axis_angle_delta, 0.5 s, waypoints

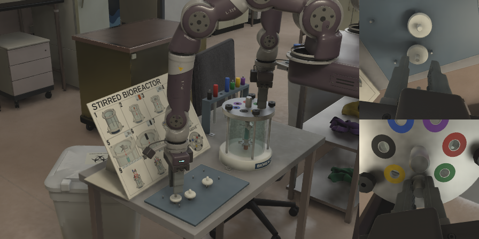R 301 3 220, 1 1 -100, 57 -82 0, 17. L 331 411 71, 1 1 -100, -86 51 0, 29. Base. Camera -426 1274 782, 60 -69 -40, -76 -65 0

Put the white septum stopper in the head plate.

right position: 0.0 0.1 -0.2; rotation: -0.38 0.92 -0.01 0.8; gripper: 3.2
left position: 0.2 0.0 0.0; rotation: 0.00 1.00 0.05 0.1
base: 0.0 0.0 0.0
